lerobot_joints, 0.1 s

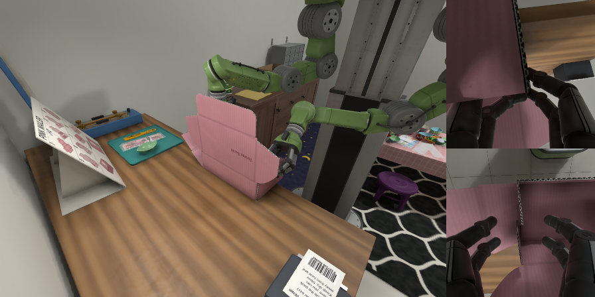R joints 23 -19 84 44 57 -140 -57, 482 -348 893, 0 5 -100, 1 100 5, 67, tips 18 -41 147, 18 42 147, -18 41 147, -18 -41 147. L joints -59 -26 59 62 -28 -85 -4, 487 -89 855, 83 8 -56, 1 99 16, 10, tips 18 11 145, 18 -15 144, -18 3 138, -18 15 148. Torso joints 696. Base. Camera 989 162 1287, -60 -59 -54, -69 72 -1
{"right_j1.pos": 23.1, "right_j2.pos": -19.1, "right_j3.pos": 84.0, "right_j4.pos": 44.3, "right_j5.pos": 57.2, "right_j6.pos": -140.2, "right_j7.pos": -57.4, "right_grip.pos": 53, "right_thumb_x.pos": 18.3, "right_thumb_y.pos": -41.2, "right_thumb_z.pos": 146.8, "right_index_x.pos": 18.4, "right_index_y.pos": 41.5, "right_index_z.pos": 146.9, "right_middle_x.pos": -18.4, "right_middle_y.pos": 40.8, "right_middle_z.pos": 146.7, "right_ring_x.pos": -18.4, "right_ring_y.pos": -40.5, "right_ring_z.pos": 146.8, "left_j1.pos": -59.3, "left_j2.pos": -25.6, "left_j3.pos": 58.5, "left_j4.pos": 61.9, "left_j5.pos": -28.3, "left_j6.pos": -85.4, "left_j7.pos": -4.3, "left_grip.pos": 8, "left_thumb_x.pos": 18.3, "left_thumb_y.pos": 11.4, "left_thumb_z.pos": 145.4, "left_index_x.pos": 18.4, "left_index_y.pos": -14.7, "left_index_z.pos": 143.8, "left_middle_x.pos": -18.4, "left_middle_y.pos": 2.9, "left_middle_z.pos": 138.1, "left_ring_x.pos": -18.4, "left_ring_y.pos": 14.8, "left_ring_z.pos": 147.8, "t1.pos": 695.5, "forward.pos": 0.0, "left.pos": 0.0, "turn_left.pos": 0.0}

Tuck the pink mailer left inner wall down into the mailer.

{"right_j1.pos": 23.1, "right_j2.pos": -19.2, "right_j3.pos": 84.0, "right_j4.pos": 44.3, "right_j5.pos": 57.2, "right_j6.pos": -140.2, "right_j7.pos": -57.3, "right_grip.pos": 53, "right_thumb_x.pos": 18.3, "right_thumb_y.pos": -41.4, "right_thumb_z.pos": 146.8, "right_index_x.pos": 18.4, "right_index_y.pos": 42.1, "right_index_z.pos": 146.9, "right_middle_x.pos": -18.4, "right_middle_y.pos": 41.3, "right_middle_z.pos": 146.8, "right_ring_x.pos": -18.4, "right_ring_y.pos": -40.6, "right_ring_z.pos": 146.8, "left_j1.pos": -58.2, "left_j2.pos": -28.0, "left_j3.pos": 62.1, "left_j4.pos": 64.5, "left_j5.pos": -24.0, "left_j6.pos": -88.4, "left_j7.pos": -7.8, "left_grip.pos": 37, "left_thumb_x.pos": 18.3, "left_thumb_y.pos": 31.4, "left_thumb_z.pos": 145.4, "left_index_x.pos": 18.4, "left_index_y.pos": -37.7, "left_index_z.pos": 145.8, "left_middle_x.pos": -18.4, "left_middle_y.pos": -38.1, "left_middle_z.pos": 146.1, "left_ring_x.pos": -18.4, "left_ring_y.pos": 30.8, "left_ring_z.pos": 146.8, "t1.pos": 695.6, "forward.pos": -0.1, "left.pos": 0.2, "turn_left.pos": 0.0}
